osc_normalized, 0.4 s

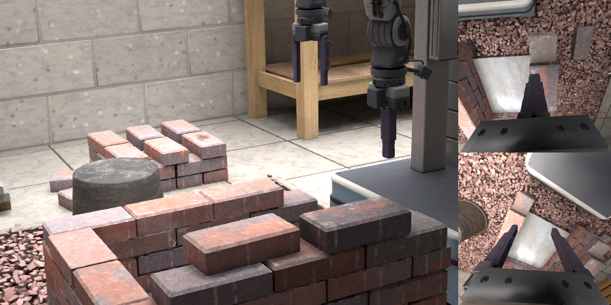R 472 -140 525, 0 0 -100, -40 92 -1, 70. L 539 264 449, -2 0 -100, -3 100 0, 0. Camera 1441 1455 891, -40 -87 -28, -90 43 -4

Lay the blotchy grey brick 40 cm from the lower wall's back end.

[0.172, 0.370, -0.085, 0.007, -0.004, 0.464, -0.75, 0.099, 0.117, -0.028, -0.016, 0.058, -0.006, 0.97]
